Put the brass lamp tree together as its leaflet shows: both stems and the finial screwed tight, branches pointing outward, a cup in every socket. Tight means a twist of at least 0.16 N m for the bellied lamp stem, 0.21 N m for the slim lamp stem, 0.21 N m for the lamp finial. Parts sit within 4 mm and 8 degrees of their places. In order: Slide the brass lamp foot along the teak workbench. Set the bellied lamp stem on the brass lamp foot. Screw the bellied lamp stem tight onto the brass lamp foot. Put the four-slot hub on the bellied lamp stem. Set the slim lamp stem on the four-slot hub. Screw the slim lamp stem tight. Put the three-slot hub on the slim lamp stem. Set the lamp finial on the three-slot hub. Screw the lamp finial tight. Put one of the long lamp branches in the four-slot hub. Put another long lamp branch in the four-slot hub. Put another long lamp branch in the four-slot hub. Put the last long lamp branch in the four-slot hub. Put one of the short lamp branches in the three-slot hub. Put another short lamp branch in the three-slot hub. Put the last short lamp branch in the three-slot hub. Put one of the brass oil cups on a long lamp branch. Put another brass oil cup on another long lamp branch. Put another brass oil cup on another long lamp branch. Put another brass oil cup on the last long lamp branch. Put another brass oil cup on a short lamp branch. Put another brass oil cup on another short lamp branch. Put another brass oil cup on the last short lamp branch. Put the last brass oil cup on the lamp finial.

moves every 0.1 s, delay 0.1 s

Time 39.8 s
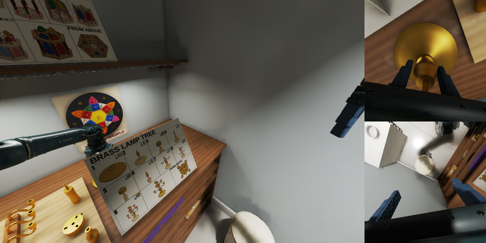C529 R602540304500600500400500503110e629519243 L404630358500600499403500477051e389551289 E501529

L500500500500440500500
L501500501500439499500
L501501501500439499500
L500500500499439499500
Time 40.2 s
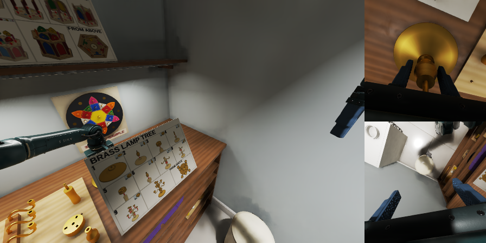C529 R602540304500600500400500503110e629519243 L404630358500600500445500417051e389550289 E501529

L500500500499439500500e501496500
L500500500500439500500
L500500501500440500500
L500500500500440499500
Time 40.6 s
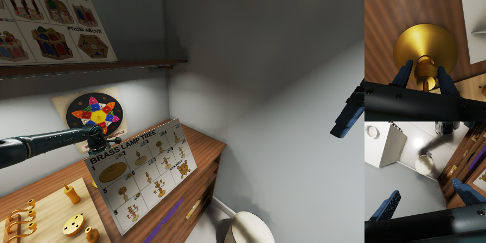C529 R602540304500600500400500503110e629519243 L404630358500600500539500408051e389549289 E501529

L500500500500439499500
L499500500500439500500e501494502
L500500500500440500500
L501499500500440499500
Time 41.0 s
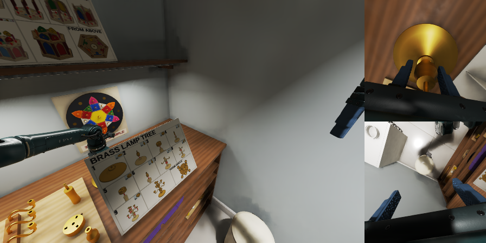C529 R602540304500600500400500503110e629519243 L404630359500600501596500471051e389548290 E501529

L500500500499439499500
L499500500499439499500
L500501500500439500500
L499500500500439500500
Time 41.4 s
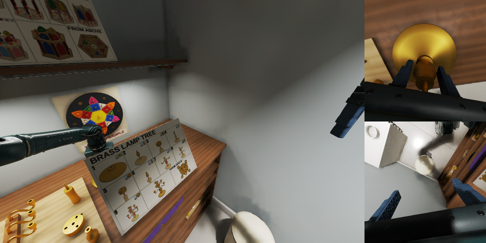C529 R602540304500600500400500503110e629519243 L404630358500600500589500546051e390548290 E501529

L500500500500440500500
L500500500499439499500e502495502
L500500500500439499500
L500499500500440500500
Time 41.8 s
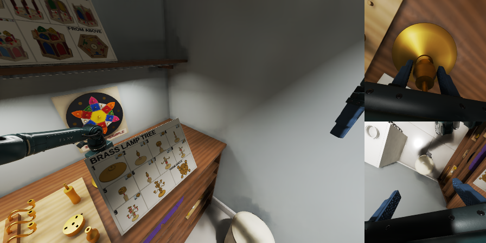C529 R602540304500600500400500503110e629519243 L404630358500600500521500598051e390547290 E501529

L500500499499439500500
L500500499499439499500
L500500499500440499500
L500500500500453500500
